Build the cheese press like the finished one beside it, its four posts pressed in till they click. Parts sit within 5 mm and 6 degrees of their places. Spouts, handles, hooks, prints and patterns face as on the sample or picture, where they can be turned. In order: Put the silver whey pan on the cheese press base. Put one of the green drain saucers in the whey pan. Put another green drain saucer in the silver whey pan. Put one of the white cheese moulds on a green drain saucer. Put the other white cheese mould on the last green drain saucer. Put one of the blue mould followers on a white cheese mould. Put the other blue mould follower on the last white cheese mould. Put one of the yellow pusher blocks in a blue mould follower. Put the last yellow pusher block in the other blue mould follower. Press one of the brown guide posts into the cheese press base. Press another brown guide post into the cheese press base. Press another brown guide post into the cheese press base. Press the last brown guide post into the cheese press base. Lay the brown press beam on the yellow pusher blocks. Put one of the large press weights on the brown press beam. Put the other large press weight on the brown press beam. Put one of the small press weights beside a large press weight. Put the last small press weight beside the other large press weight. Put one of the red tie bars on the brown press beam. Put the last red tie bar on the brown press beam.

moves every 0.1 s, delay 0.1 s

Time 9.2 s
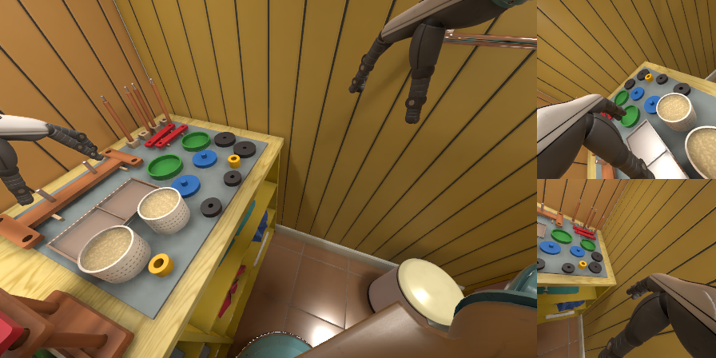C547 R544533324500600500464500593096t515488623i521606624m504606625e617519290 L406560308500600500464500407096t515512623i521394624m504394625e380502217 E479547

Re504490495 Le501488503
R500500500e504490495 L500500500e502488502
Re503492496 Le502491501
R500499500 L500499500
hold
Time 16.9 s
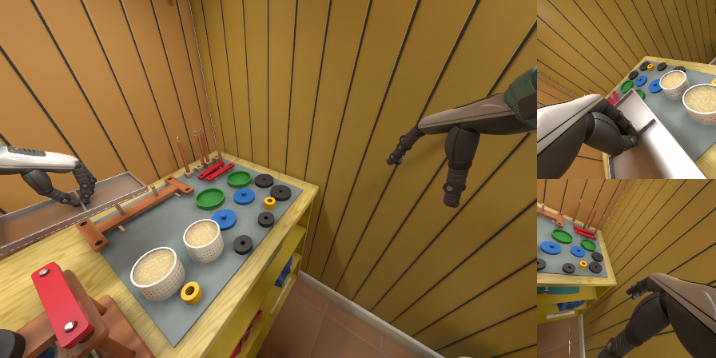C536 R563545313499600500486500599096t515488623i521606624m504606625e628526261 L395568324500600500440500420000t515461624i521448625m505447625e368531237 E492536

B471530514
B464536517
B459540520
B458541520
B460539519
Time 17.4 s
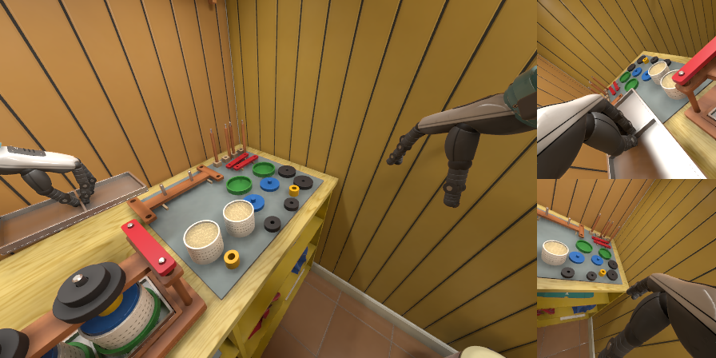C536 R563545313500600500486500599096t515488623i521606624m504606625e630526263 L395568324500600500440501420000t515461624i521448625m505447625e370531240 E492536

B465533517
B473526513
R502501501500500500500 B483517508
B493508504
B495506503
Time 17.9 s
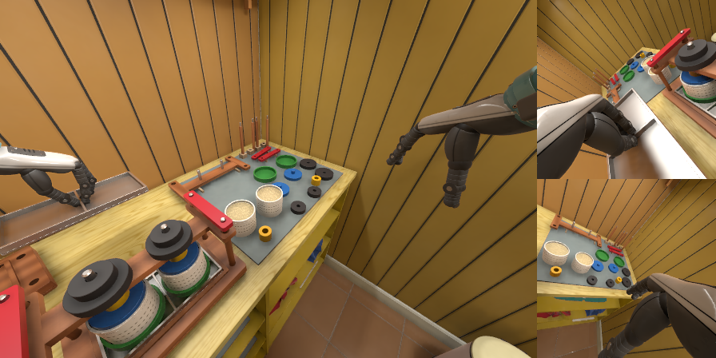C536 R563545314500600500486500599096t515488623i521606624m504606625e629527262 L395569325501600501440501420000t515461624i521448625m505447625e369531238 E492536

B489514506
B479526511
L496499496500500500500 B471536516
B466543518
B463546519
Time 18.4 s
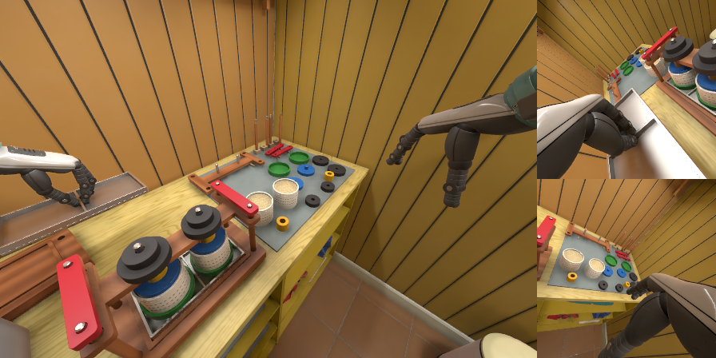C536 R563545313500600500486500599096t515488623i521606624m504606625e630526263 L395569324500600500440500420000t515461624i521448625m505447625e371531240 E492536

B463545519
L500498499 B466541518
Li499510496m500506497 B472535516
B480526512
B489515507
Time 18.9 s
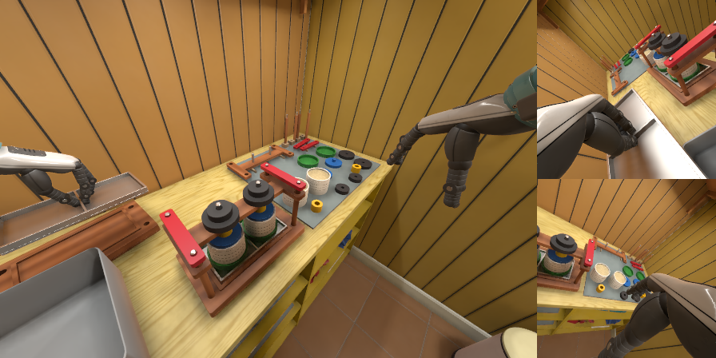C536 R563545314500600500486500599096t515488623i521606624m504606625e630526262 L395569325500600500440500420000t515461624i521448625m504447625e370531239 E492536

hold
hold
hold
hold
hold
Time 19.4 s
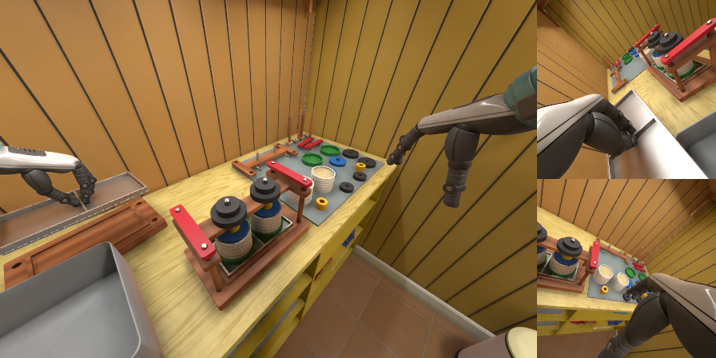C536 R563545313500600500486500599096t515488623i521606624m504606625e627526261 L395568324500600500440500420000t515461624i521448626m504447625e368531237 E492536

hold
hold
L489501503
L477505506501500500500
L469516508
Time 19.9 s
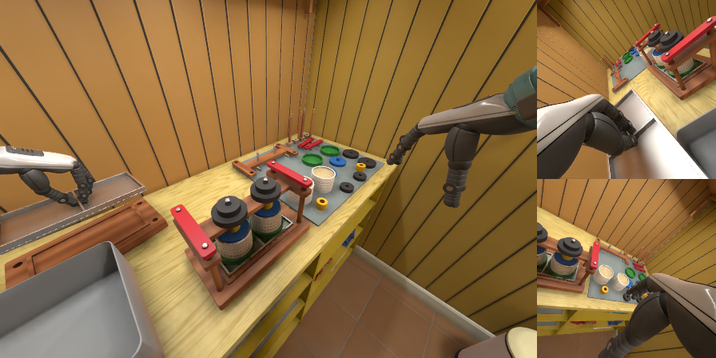C536 R563545313500600500486500599096t515488623i521606624m504606625e628526261 L392569325500600500440500420000t515461624i521448626m504447625e368531237 E492536

L467529509501501500500
L471540508501501500500
L478547506
L483549504501500500500e500514507
L487547503e501512507
